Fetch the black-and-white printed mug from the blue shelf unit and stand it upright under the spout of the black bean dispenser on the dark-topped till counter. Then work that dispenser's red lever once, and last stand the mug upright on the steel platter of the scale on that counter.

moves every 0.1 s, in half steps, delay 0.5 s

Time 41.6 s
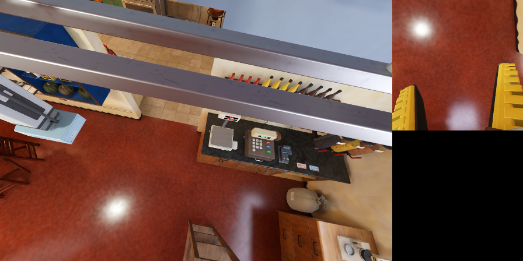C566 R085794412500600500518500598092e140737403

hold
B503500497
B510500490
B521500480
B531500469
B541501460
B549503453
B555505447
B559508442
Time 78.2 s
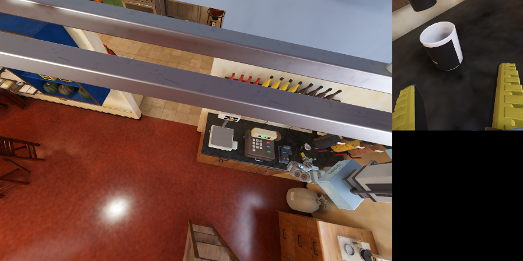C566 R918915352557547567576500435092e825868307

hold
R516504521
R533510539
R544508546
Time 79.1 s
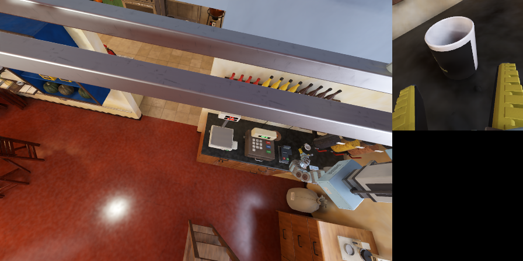C566 R922920366558547567576500435092e832869312

R524500527
R518502522
R513500511
R504502505
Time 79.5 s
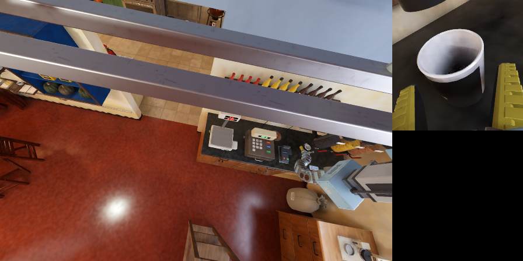C566 R931922376558547567576500435092e845868312

hold
R501498502500500500468
R501498502
hold
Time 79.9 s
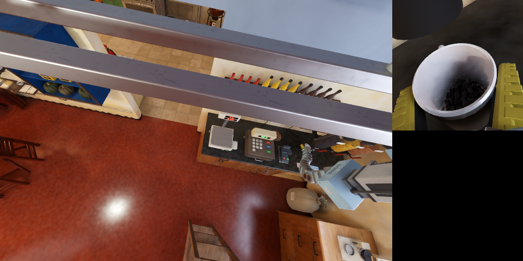C566 R936922382558547567576500435092e855866312

hold
hold
hold
R494486485
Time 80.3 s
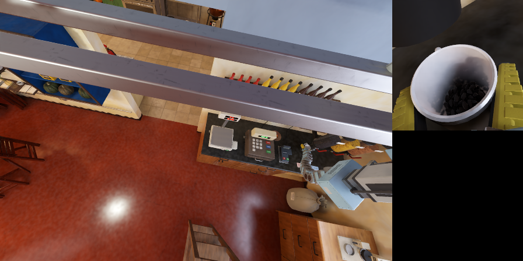C566 R936922383558547567576500435091e857866312

R487472468
R482478449
R481484431
R479492415
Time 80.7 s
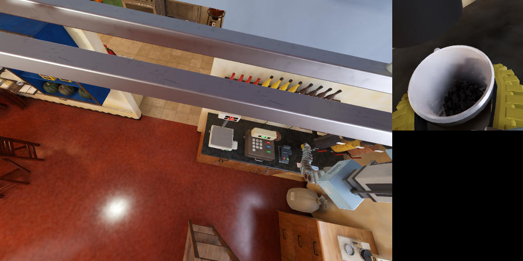C566 R936923383558547567576500435076e857866312

R473496410
R475492407
R472490406
R477484407
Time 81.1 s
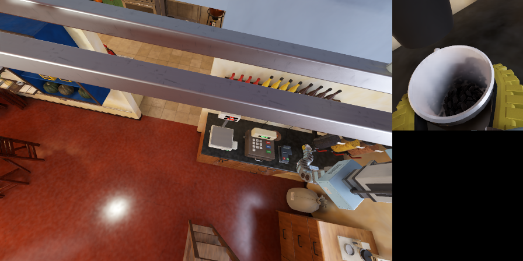C566 R934918377557548567576500435076e848865313

R478472411
R482454420
R488434433
R493418450
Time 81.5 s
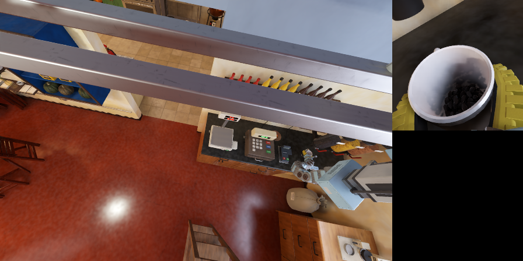C566 R928917356557548567576500435076e837869308

R500406469
R505400482
R508398490e517458510
R508402492e520458511
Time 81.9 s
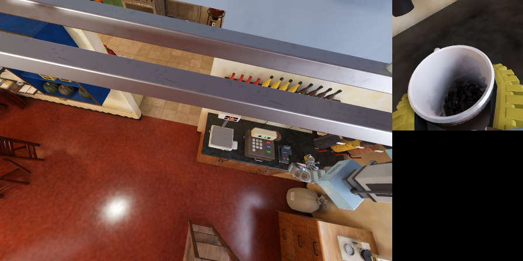C566 R923911336558548566576500434076e830869301

R505418496
R506442498
R502470501
R501488504
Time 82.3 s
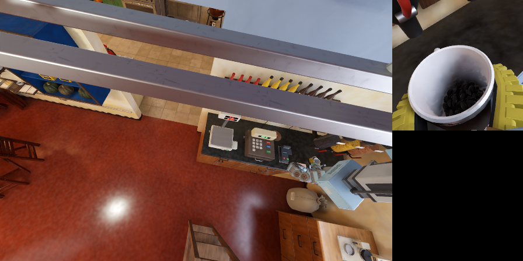C566 R921892327558548566575500434076e829862300

hold
hold
R501498502
hold
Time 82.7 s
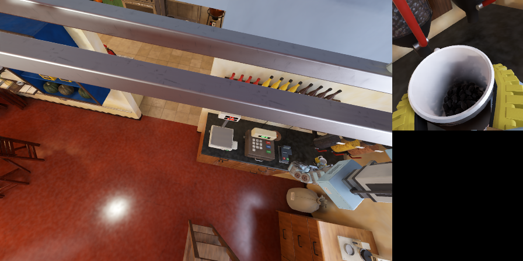C566 R922875325558548566575500434076e832855302

R501498502
R501498502
hold
hold
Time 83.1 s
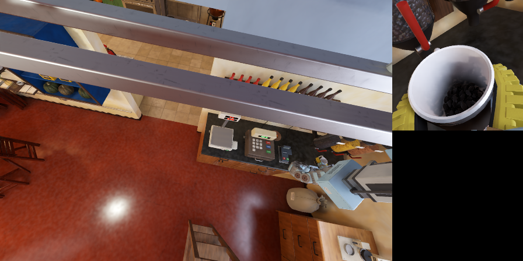C566 R923874325558547567576500435076e833855302

hold
B498502500
B495504500
B492507500
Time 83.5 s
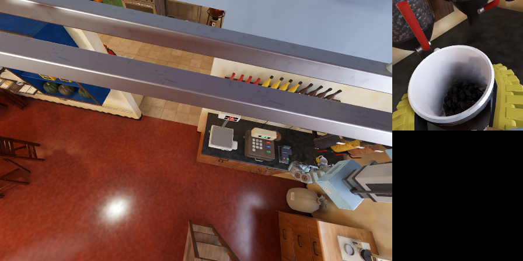C566 R923874326558547567576500435076e833855302

B490509500
B487511500
B484514500
B481516500
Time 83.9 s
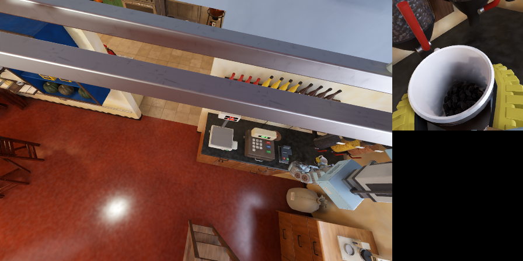C566 R922874326558547567576500435076e832855302

B478518500
B476521501
B474523501
B471525500
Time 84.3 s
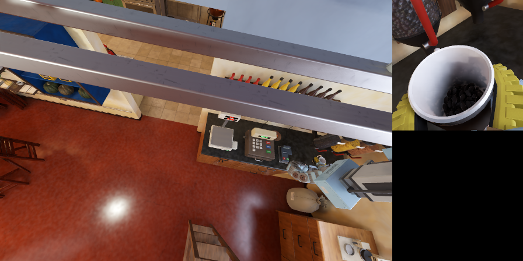C566 R917874327558547567576500435076e827855303

B469527500
B466529500
B464531500
B462533500
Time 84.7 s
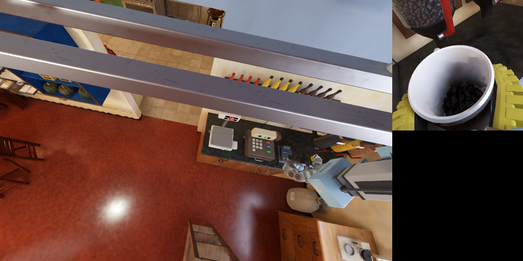C566 R904874329557547567576500435076e814855305

B460535501
B458537501
B456538500
B455539500
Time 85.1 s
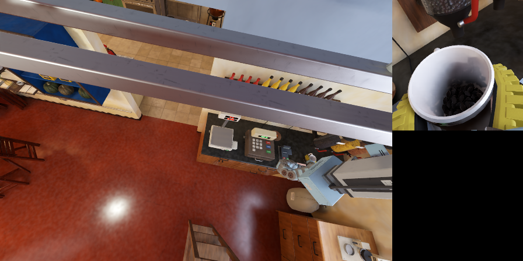C566 R886874333557547567576500435076e796855309

B453540501
B451542501
B450544500
B449545500
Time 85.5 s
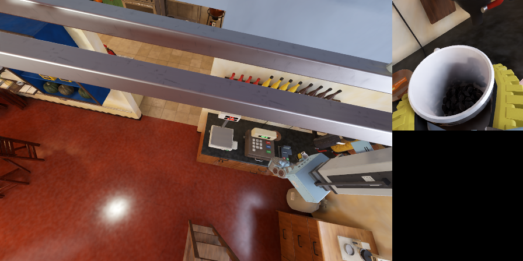C566 R863874338557547567576500435076e773855313

B448545501
B447546501
B446547500
B445548500
